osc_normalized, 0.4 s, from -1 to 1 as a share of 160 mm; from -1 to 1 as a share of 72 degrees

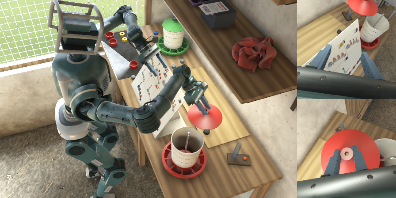R 539 -330 298, 46 -48 -74, -71 -70 1, 28. L 407 -53 320, 46 -64 -62, -81 -58 0, 68. Base. Camera 51 -1108 1346, 18 64 -75, 97 -25 2

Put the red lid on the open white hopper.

[-0.106, -0.009, 0.072, -0.003, 0.002, -0.045, 0.71, 0.000, 0.000, 0.000, 0.000, 0.000, 0.000, -0.23, 0.000, 0.000, 0.000]
